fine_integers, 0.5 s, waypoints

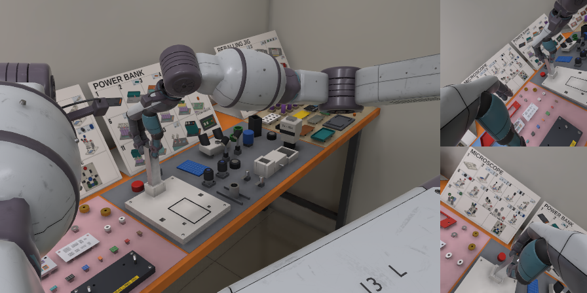R 833 135 153, 0 -1 -100, 100 2 0, 18, tips 22 39 153, 30 77 154, 6 77 155. L 725 419 224, 0 0 -100, -94 34 0, 119, tips 22 14 152, 30 -130 154, 6 -130 154. Base. Camera 129 645 608, 59 -66 -47, -75 -66 -2
83307,13491,15275,21943,22349,-167,1758,2196,3932,15313,2969,7724,15441,619,7736,15462,72531,41928,22431,18087,-25669,-41,11900,2156,1354,15194,2991,-12967,15357,581,-13017,15446,0,0,0

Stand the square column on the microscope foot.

83308,13483,15165,21947,22350,-188,2832,2199,3430,15282,2966,8278,15445,621,8266,15474,72547,41929,22416,18086,-25667,-42,11900,2156,1354,15194,2991,-12967,15357,582,-13018,15446,-5,-3,-3
